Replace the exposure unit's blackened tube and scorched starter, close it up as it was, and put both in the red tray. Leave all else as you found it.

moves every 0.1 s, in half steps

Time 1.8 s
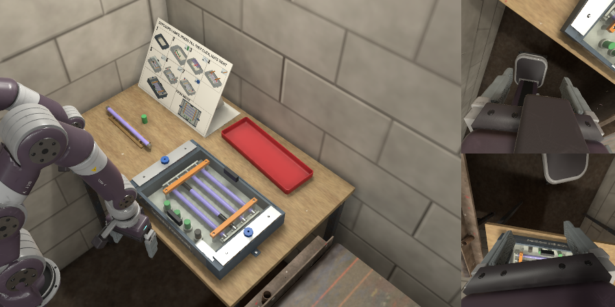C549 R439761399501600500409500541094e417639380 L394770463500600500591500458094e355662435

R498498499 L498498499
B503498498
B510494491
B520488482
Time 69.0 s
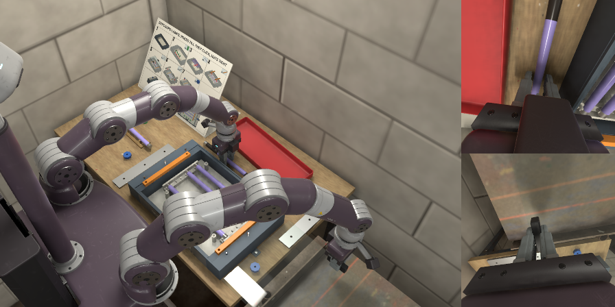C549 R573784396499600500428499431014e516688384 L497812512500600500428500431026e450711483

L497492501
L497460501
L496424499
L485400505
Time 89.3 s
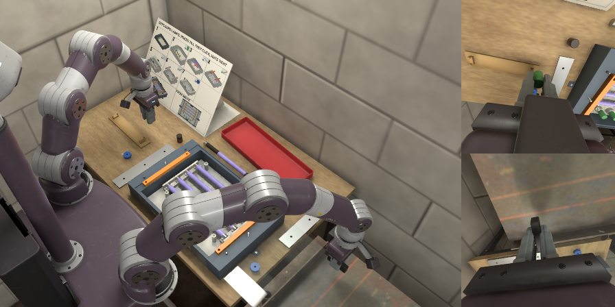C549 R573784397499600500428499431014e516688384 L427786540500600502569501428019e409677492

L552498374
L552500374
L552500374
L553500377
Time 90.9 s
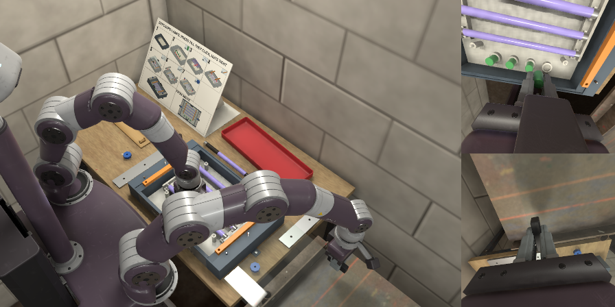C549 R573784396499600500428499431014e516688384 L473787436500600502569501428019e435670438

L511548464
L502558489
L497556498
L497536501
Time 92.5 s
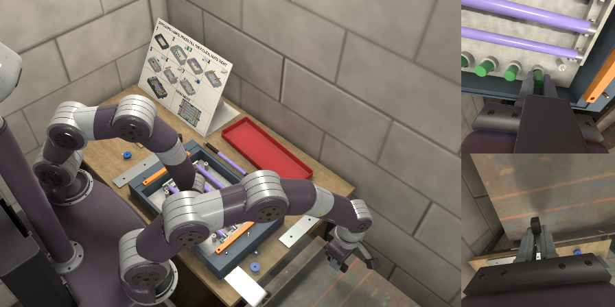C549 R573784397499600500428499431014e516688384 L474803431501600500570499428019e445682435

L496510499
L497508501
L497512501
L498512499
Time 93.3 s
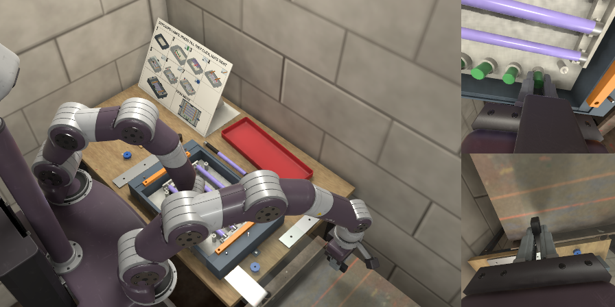C549 R573784397499600500428499430014e516689384 L474805432501600500570500428019e446684435

L498500499
hold
hold
hold
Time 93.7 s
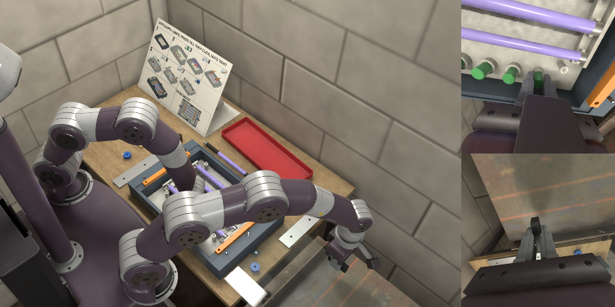C549 R573784397499600500428499431014e516689384 L474805432501600500570500428019e446684435

hold
L497498501
hold
hold
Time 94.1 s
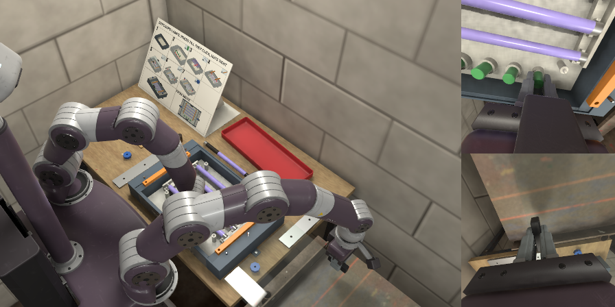C549 R573784397499600500428499431014e516689384 L474805432501600500570500428019e446684435

hold
L497498501500500500516
hold
hold
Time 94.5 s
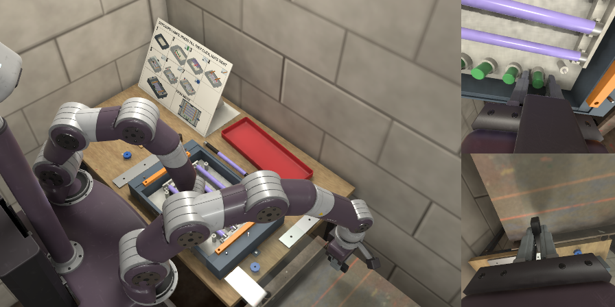C549 R573784397499600500428499431014e516689384 L474805432501600500570500428035e446684435

hold
hold
L498476499
L498442499
L515424495
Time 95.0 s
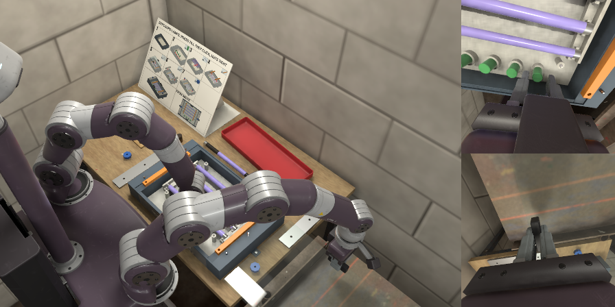C549 R573784397499600500428499430014e516688384 L474800432501600500570500428035e443680435

L541428489498500499494
L574450482
L605476476
L612492476502500501497
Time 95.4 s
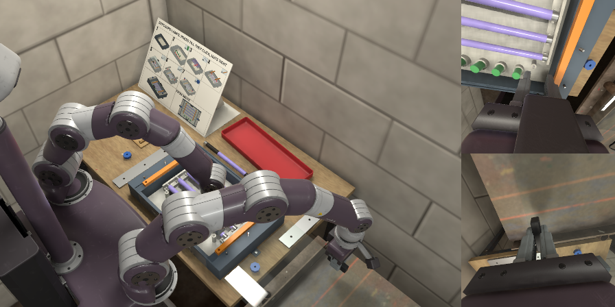C549 R573784397499600500428499431014e516689384 L489790428501600500570499428029e444678434

L599498477
L566498484
L526498493
hold
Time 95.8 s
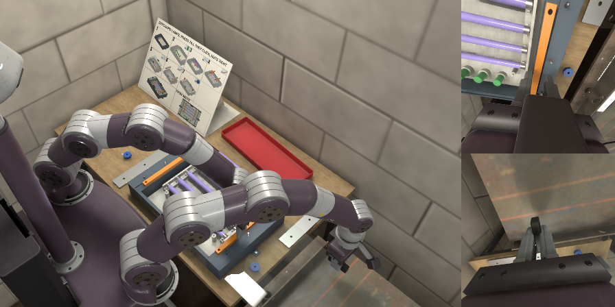C549 R573784397499600500428499431014e516688384 L504789425500600500570500428026e451686432

L497498501
hold
L499510502498500499500
L497528501498502499500
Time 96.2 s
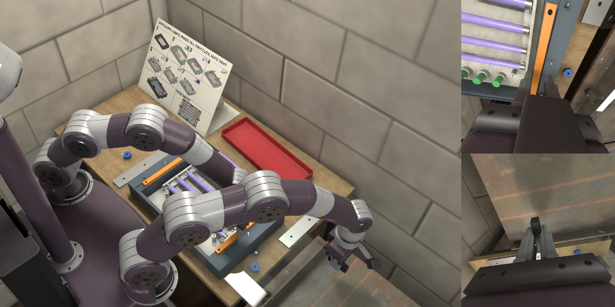C549 R573784397499600500428499431014e516688384 L504791425501600500570499428026e452686432

L496536502
L496530502
L494518501
L496508499
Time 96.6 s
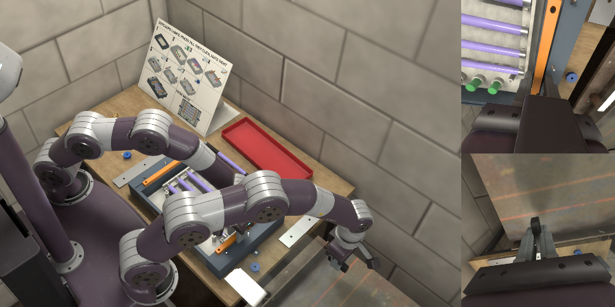C549 R573784397499600500428499431014e516688384 L504797425501600500569499428026e454690432

hold
hold
L497498501498500499481
hold
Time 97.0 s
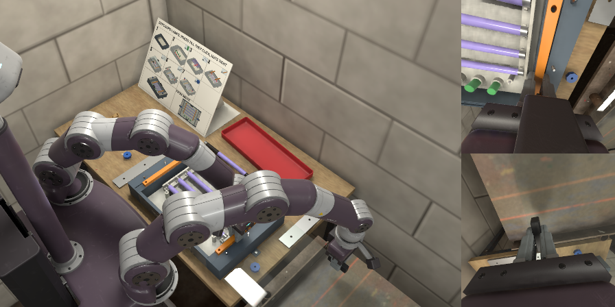C549 R573784397499600500428499431014e516688384 L504797425501600499569498428015e454691432

L497498501500500500500
hold
L497496501
L496484499
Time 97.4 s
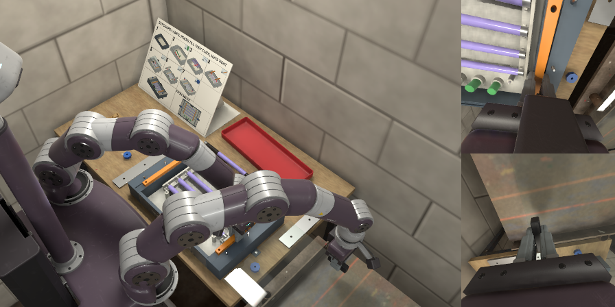C549 R573784397499600500428499431014e516688384 L504797425501600499569499428015e454691432

L496476507
L489476531
L483486558
L478494574
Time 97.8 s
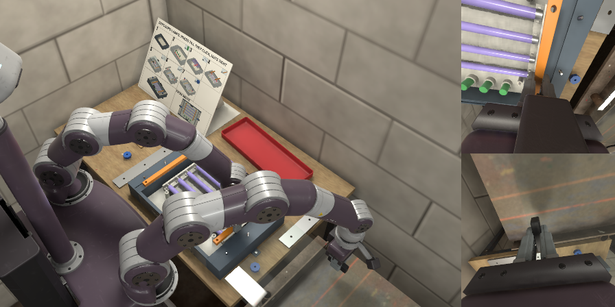C549 R573784397499600500428499430014e516688384 L502793433501600499569498428015e452687436

L479502572
L484516549
L490526522
L494520506
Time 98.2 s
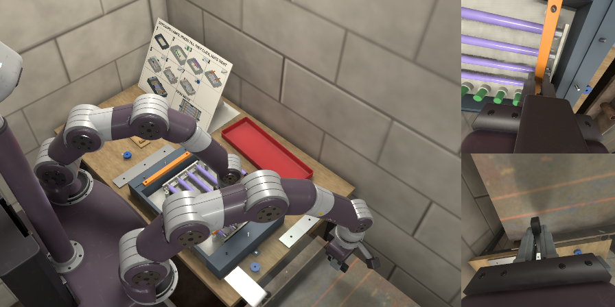C549 R573784397499600500428499431014e516688384 L499797442501600499569499428015e452688442

hold
hold
hold
hold
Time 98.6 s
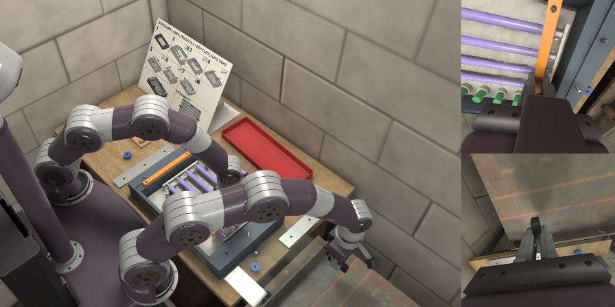C549 R573784397499600500428499431014e516688384 L499798442501600499569499428015e452688442

L497498501
L497502501
L497506501502500501500
L497508501
L497508501
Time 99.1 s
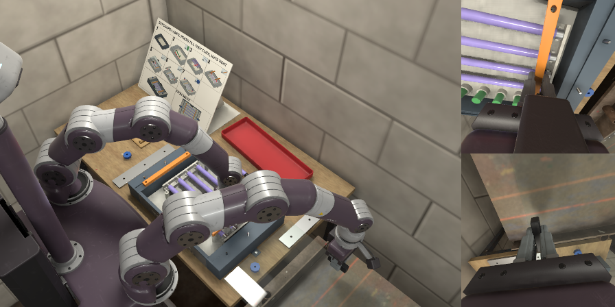C549 R573784397499600500428499431014e516688384 L499799442500600500569500428015e453689442

L496508499
L496508499
L496508499
L497510501
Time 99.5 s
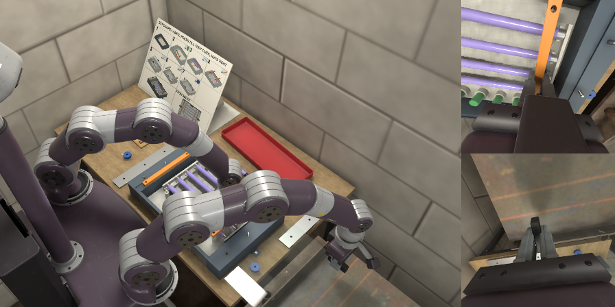C549 R573784397499600500428499431014e516688384 L499801442500600500569500428015e453691442

L497510501
L497508501
L497514501
L497516501
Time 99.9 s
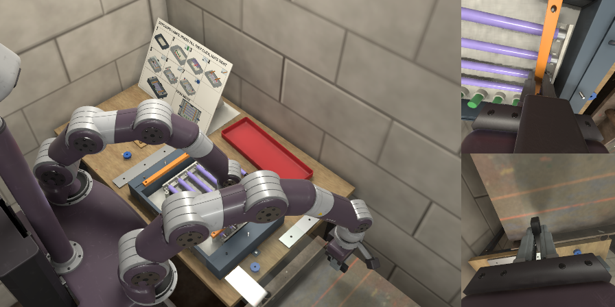C549 R573784396499600500428499431014e516689384 L499802442501600500569500428015e454691442

L497516501
hold
hold
L499500502500500500500
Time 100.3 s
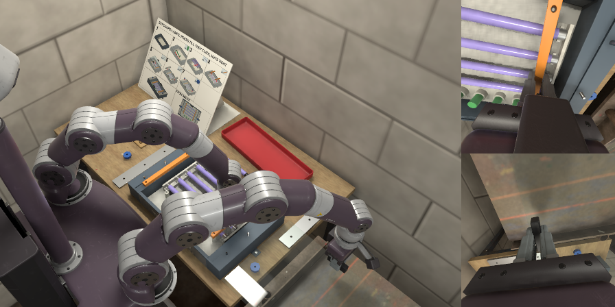C549 R573784397499600500428499430014e516689384 L499802442501600500569500428015e454692442

hold
hold
hold
L497498501
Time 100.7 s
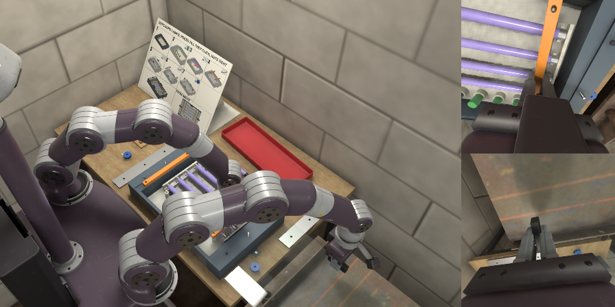C549 R573784397499600500428499431014e516689384 L499802442500600500569500428015e454691442

hold
hold
hold
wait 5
L497498501500500500512
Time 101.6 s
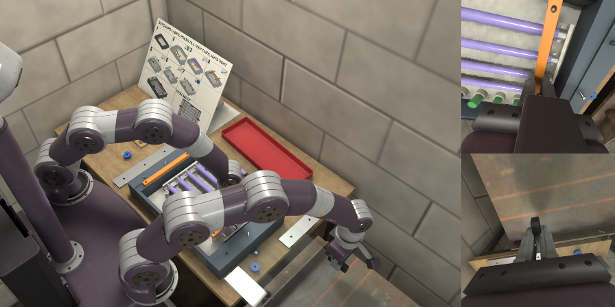C549 R573784397499600500428499431014e516688384 L499802442500600500569500428015e454691442

hold
hold
L496498499
L496482499
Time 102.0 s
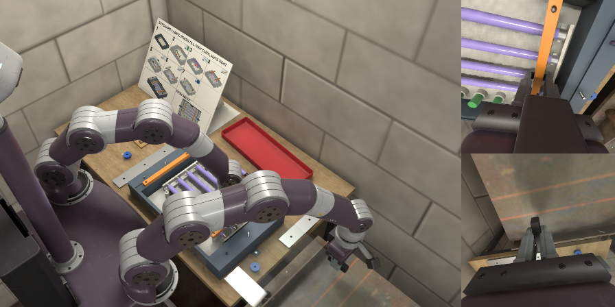C549 R573784397499600500428499431014e516688384 L499802442500600500569500428027e454691442

L497456501
L482442512
L456442534
L430458555
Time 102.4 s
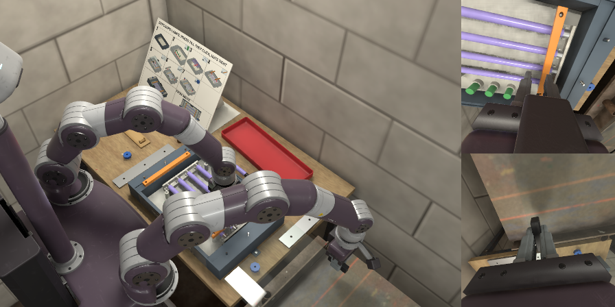C549 R573784397499600500428499430014e516688384 L494791446501600500569499428027e448683443

L409478572
L397494580
L395498584
L395498584501500503500
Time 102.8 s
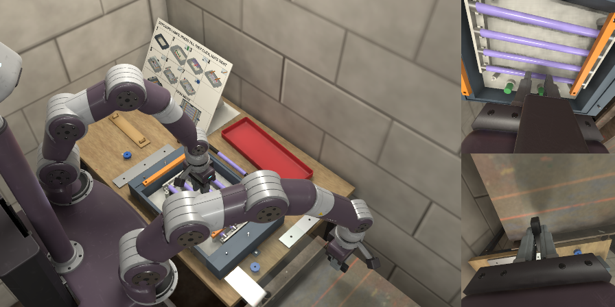C549 R573784397499600500428499430014e516689384 L474789463501600499569499428027e438674452

L395498584
L393498583
L392498584
L398498579
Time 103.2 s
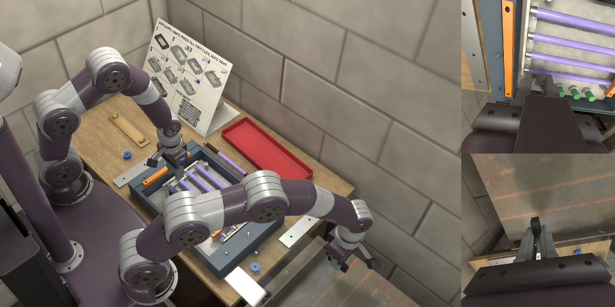C549 R573784397499600500428499430014e516689384 L453789480501600499569499428027e427670463

L412498569
L436498549
L467498524
hold
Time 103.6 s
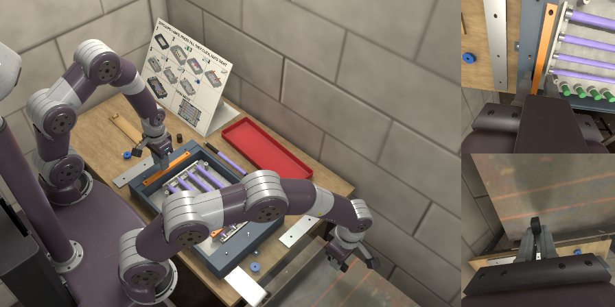C549 R573784397499600500428499431014e516689384 L443789489500600500569499428027e419669469

hold
hold
L497520501
L497538501
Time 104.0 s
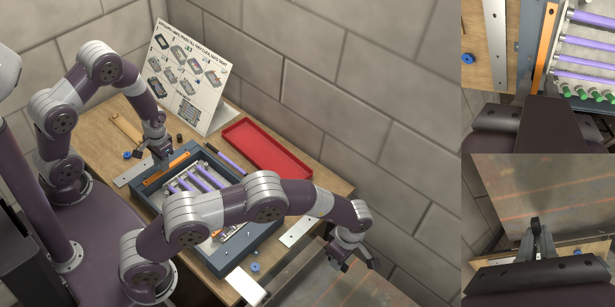C549 R573784397499600500428499431014e516689384 L443792488500600500569500428027e420670470

L497538501
L497528501
L497516501
R494494498
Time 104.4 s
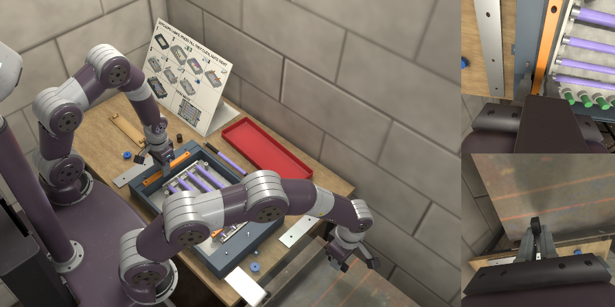C549 R573784397499600500428499430014e516689384 L443797489500600500569500428027e424674473

hold
L497500501500500500481
hold
hold
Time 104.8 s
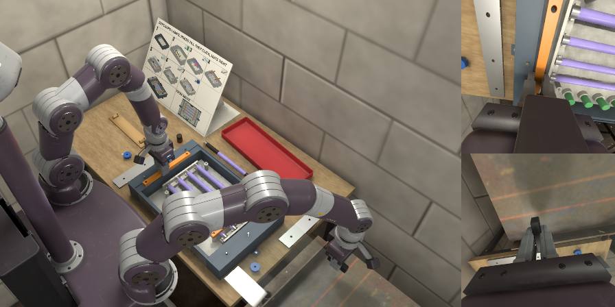C549 R573784397499600500428499431014e516689384 L443797489500600500569500428015e424675473

hold
L497496498
L497486498
L501476498
L524478492
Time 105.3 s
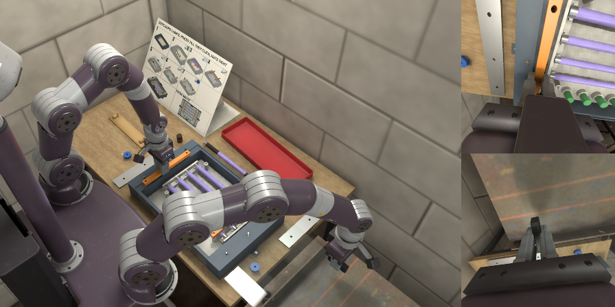C549 R573784397499600500428499431014e516689384 L443795488500600500569500428015e423673472

L553486485
L571494480
L571500480
L548514486
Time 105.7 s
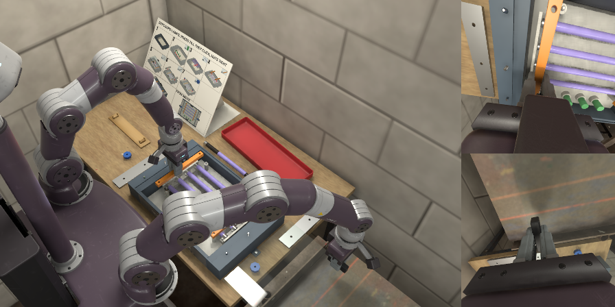C549 R573784397499600500428499431014e516689384 L456793485499600500569501428015e429674468

L520528492
L504522498
hold
hold
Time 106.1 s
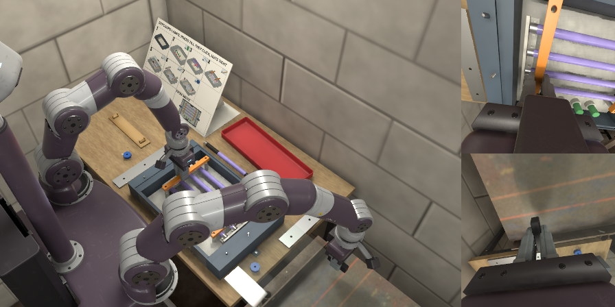C549 R573784397499600500428499431014e516688384 L459797484500600500569500428015e433678468

hold
L497500498
L497506501501500498500
L497508501
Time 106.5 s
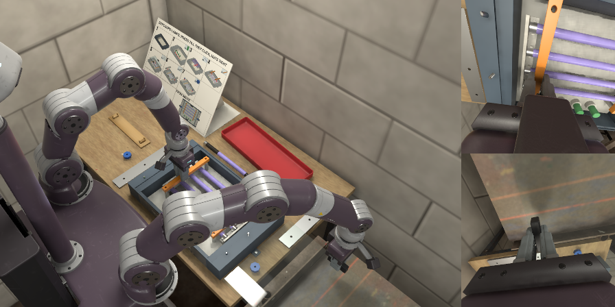C549 R573784397499600500428499431014e516689384 L459799484500600500569500428015e433678468

L497508501
L497508501
L497510501
L497508501
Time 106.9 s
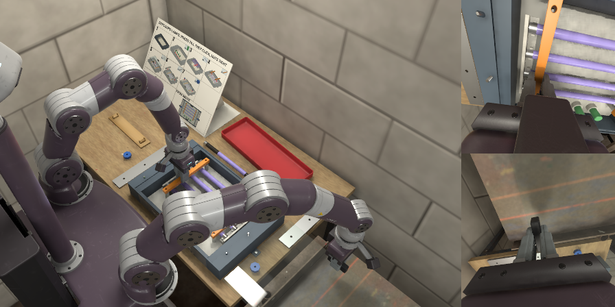C549 R573784397499600500428499431014e516688384 L459800484500600500569500428015e434680469

L497508501
L497508501
L497510498
L497510498
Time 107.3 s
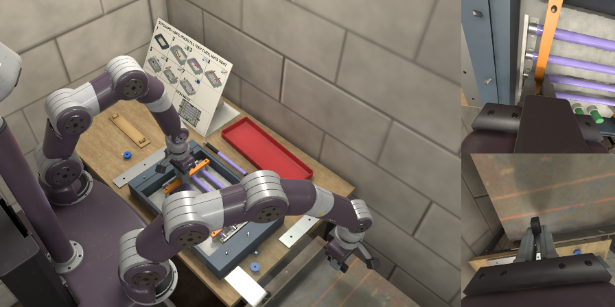C549 R573784397499600500428499431014e516688384 L460802484500600501569500428015e435681469

L496514499
L496516499
hold
hold
L497500501
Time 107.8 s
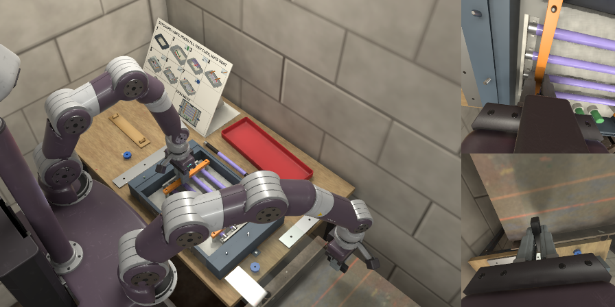C549 R573784396499600500428499431014e516689384 L460802484500600500569500428015e435681470

hold
hold
hold
L496498499
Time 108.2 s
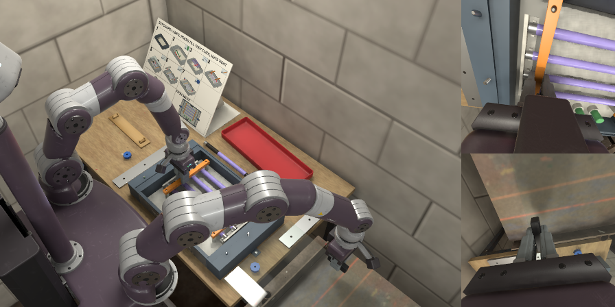C549 R573784397499600500428499430014e516689384 L460802484500600500569500428015e435681469

hold
hold
hold
L496498499500500500512
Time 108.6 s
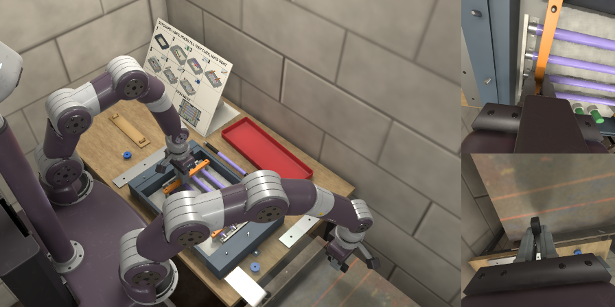C549 R573784397499600500428499431014e516688384 L460802484500600500569500428015e435681469

hold
hold
hold
R491494506 L499494502
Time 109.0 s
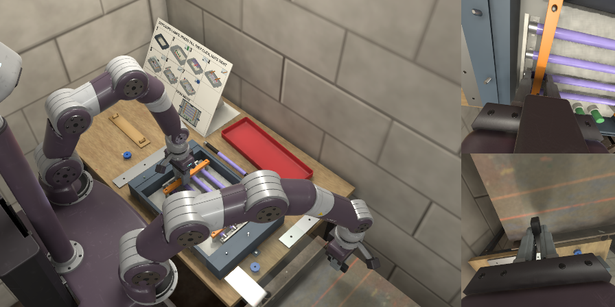C549 R573784397499600500428499431014e516688384 L459802484500600500569500428027e435681469

R471494533 L497474501
R448494561 L492452502498500499504
R428492584 L472442513
R420492596 L446448527500498500507
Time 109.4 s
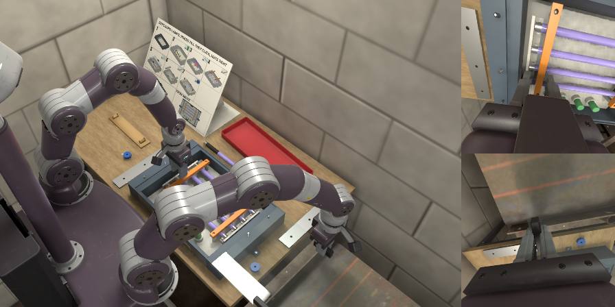C549 R565784408500600500428500431014e511685390 L458794485501600500569500428031e430674468

R417494601 L419470540
R417494601498498503500 L402488548500500500507
R420494600 L392498551
R418494602 L391500553502500501507
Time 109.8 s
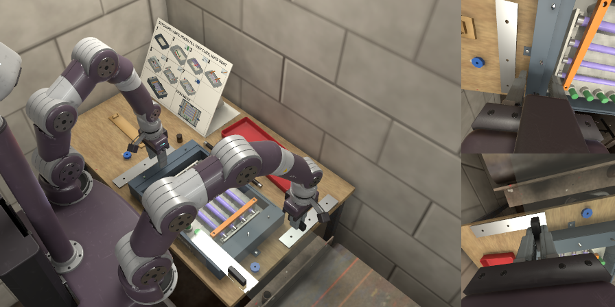C549 R546783432500600500427500431014e502681401 L436790495501600500569499428052e417669473

R418496602 L395504550501500503500
R418496599498496503500 L408510545
R419498598 L434530531
R416500598 L461544515
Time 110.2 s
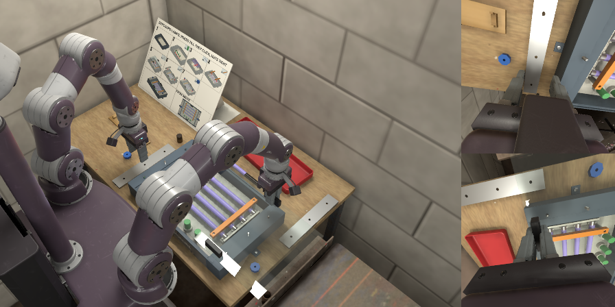C549 R529784453500600499428500431014e494681413 L420794504501600500569499428052e408671480

R417504596 L482534505
R415506593 L494514501
R413508591499498502500
R411510588
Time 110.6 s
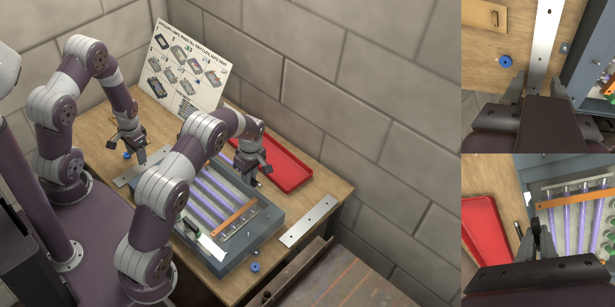C549 R512786473501600499428500431014e485685424 L419797504500600500569500428052e408674484

R417514582
R430518569
R458530539
R483534515 L499498497
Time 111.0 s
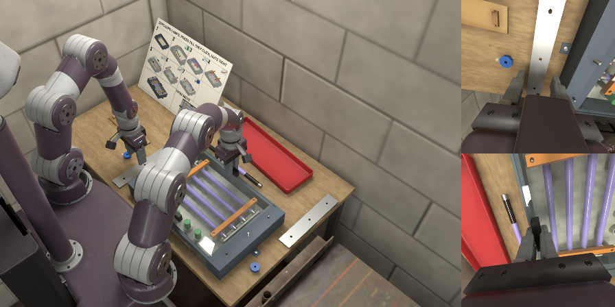C549 R500792485501600500428501430014e478691433 L419798505500600500569500428052e408674484

R496522499
hold
hold
hold
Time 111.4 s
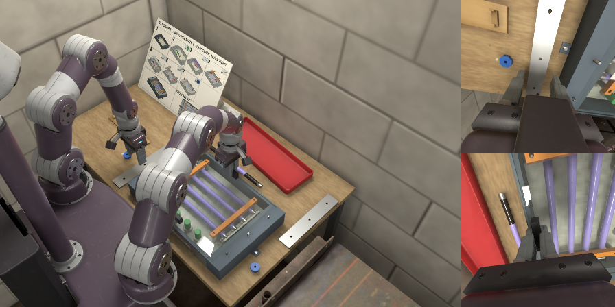C549 R499794485501600500429500430014e478694434 L419797504500600500569500428052e408674484

hold
hold
R501496496 L501498496
R502496494 L502498494
hold
